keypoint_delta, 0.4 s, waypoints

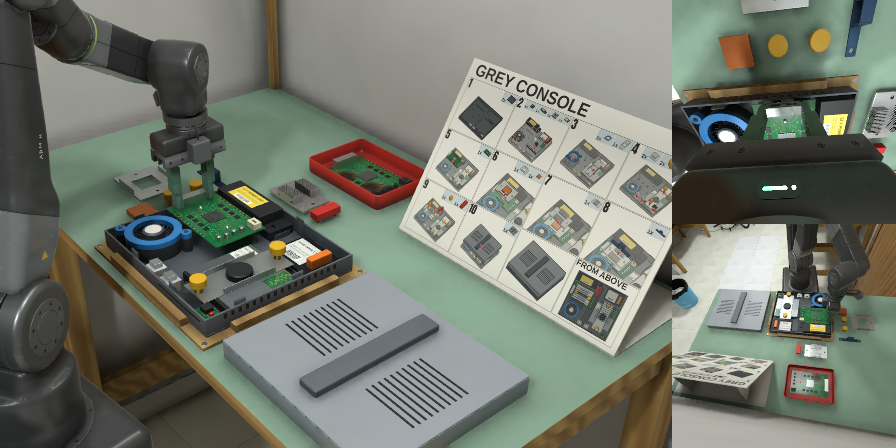R -235 688 1233, 0 100 0, 78 0 63, 47. Base. Camera 734, 0 52 86, 100 0 0

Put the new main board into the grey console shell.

R500510500507499506492499493 B500500500
